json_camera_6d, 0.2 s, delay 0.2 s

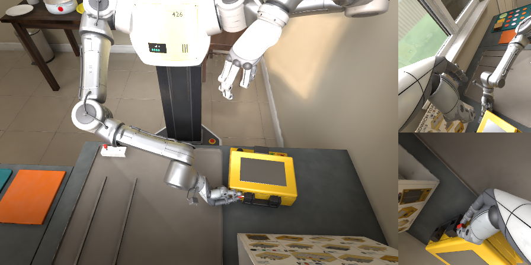R 133 219 823, 100 -1 8, -6 68 73, 1, tips 16 38 134, 17 62 135, 7 49 68, -11 47 60. L 95 -118 578, 0 63 78, 68 -57 46, 65, tips 12 -10 133, 26 -91 135, 7 -91 135, -11 -43 71. Base. Camera 836, 0 -64 -77
{"right": {"position": [0.133, 0.219, 0.823], "rotation": [0.061, 0.729, -0.682, -0.056, 0.685, 0.727], "gripper": 0.001, "thumb": [0.016, 0.038, 0.134], "index": [0.017, 0.062, 0.135], "middle": [0.007, 0.049, 0.068], "ring": [-0.011, 0.047, 0.060]}, "left": {"position": [0.095, -0.118, 0.578], "rotation": [-0.738, -0.524, 0.425, 0.675, -0.573, 0.465], "gripper": 0.065, "thumb": [0.012, -0.010, 0.133], "index": [0.026, -0.091, 0.135], "middle": [0.007, -0.091, 0.135], "ring": [-0.011, -0.043, 0.071]}, "base": [0.000, 0.000, 0.000]}

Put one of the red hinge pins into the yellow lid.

{"right": {"position": [0.131, 0.219, 0.824], "rotation": [0.046, 0.729, -0.682, -0.025, 0.684, 0.729], "gripper": 0.000, "thumb": [0.024, 0.055, 0.128], "index": [0.020, 0.047, 0.129], "middle": [0.007, 0.049, 0.068], "ring": [-0.011, 0.047, 0.060]}, "left": {"position": [0.095, -0.118, 0.578], "rotation": [-0.738, -0.524, 0.425, 0.675, -0.573, 0.465], "gripper": 0.065, "thumb": [0.012, -0.010, 0.133], "index": [0.026, -0.091, 0.135], "middle": [0.007, -0.092, 0.135], "ring": [-0.011, -0.044, 0.071]}, "base": [0.000, 0.000, 0.000]}
